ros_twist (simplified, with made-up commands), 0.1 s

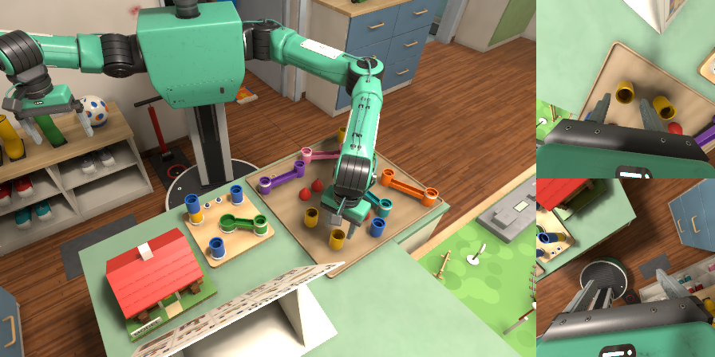R 451 -352 1071, 0 0 -100, 0 -100 0, 110. L 735 295 849, 0 0 -100, -77 -64 0, 54. Base. Camera 1192 1 1561, -68 15 -71, 23 97 -1

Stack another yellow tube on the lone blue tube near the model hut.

right_twist: {linear: {x: 0.000, y: 0.000, z: 0.000}, angular: {x: 0.00, y: 0.00, z: 0.00}}
right_gripper: {position: 0.110}
left_twist: {linear: {x: 0.006, y: -0.002, z: -0.049}, angular: {x: 0.00, y: 0.00, z: 0.00}}
left_gripper: {position: 0.054}
cmd_vel: {linear: {x: 0.000, y: 0.000}, angular: {z: 0.00}}
